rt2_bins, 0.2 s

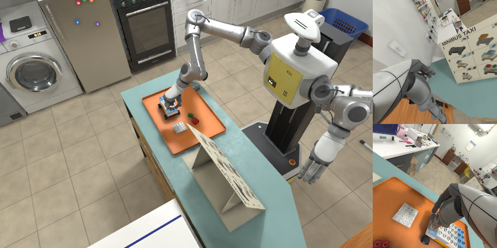R 678 -175 111, 3 0 -100, 100 -1 3, 0, tips 18 38 123, 20 56 124, 7 47 80, -11 43 71. L 424 460 290, 0 0 -100, -91 -42 0, 104, tips 9 10 133, 25 -112 135, 6 -113 135, -11 -113 131. Base. Camera 977 633 1089, -25 -55 -79, -88 47 -5

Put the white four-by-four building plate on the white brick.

0 128 142 120 128 128 128 242 127 123 128 126 138 128 128 128 128 128 128 128 128 128 128 128 128 128 0 128 128 128 128 128 128 128 128 128 128 128 128 128 128 128
